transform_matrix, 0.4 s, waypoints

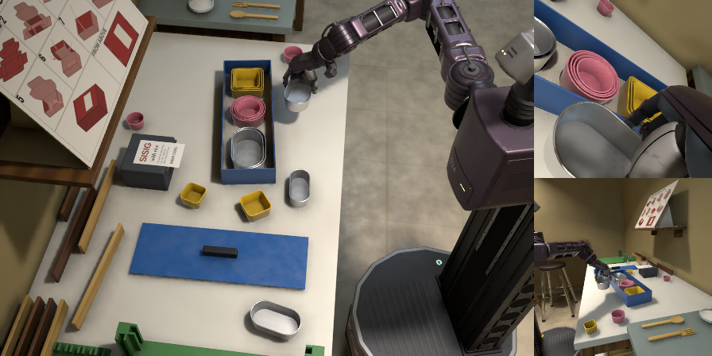R 390 -412 106, 0 0 -100, 90 -44 0, 44, tips 12 0 105, 12 77 105, 5 37 55, -9 34 49, -18 34 44. Base. Camera 636 701 1196, -9 -60 -79, -99 14 0
matrix: 0.437 0.899 -0.004 0.390 0.899 -0.437 0.001 -0.412 -0.001 -0.004 -1.000 0.106; gripper: 0.044; thumb: 0.012 0.000 0.105; index: 0.012 0.077 0.105; middle: 0.005 0.037 0.055; ring: -0.009 0.034 0.049; little: -0.018 0.034 0.044
base: 0.000 0.000 0.000

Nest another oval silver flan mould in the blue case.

matrix: 0.288 0.958 0.003 0.465 0.958 -0.288 0.000 -0.346 0.001 0.002 -1.000 0.116; gripper: 0.030; thumb: 0.013 0.021 0.105; index: 0.014 0.057 0.105; middle: 0.005 0.038 0.053; ring: -0.009 0.035 0.047
